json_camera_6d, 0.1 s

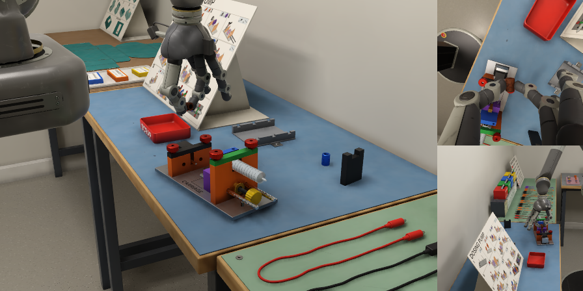R -68 -92 1132, -3 88 47, 63 -35 70, 12, tips 0 -19 175, 30 99 175, 0 17 177, -30 99 175. Camera 494, -2 -92 -38
{"arm": {"position": [-0.068, -0.092, 1.132], "rotation": [-0.780, -0.310, 0.544, 0.625, -0.348, 0.698], "gripper": 0.012, "thumb": [0.000, -0.019, 0.175], "index": [0.030, 0.099, 0.175], "middle": [0.000, 0.017, 0.177], "ring": [-0.030, 0.099, 0.175]}}

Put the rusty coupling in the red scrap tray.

{"arm": {"position": [-0.085, -0.101, 1.177], "rotation": [-0.862, -0.204, 0.464, 0.506, -0.396, 0.766], "gripper": 0.000, "thumb": [0.000, -0.010, 0.172], "index": [0.030, 0.099, 0.175], "middle": [0.000, 0.005, 0.172], "ring": [-0.030, 0.099, 0.175]}}
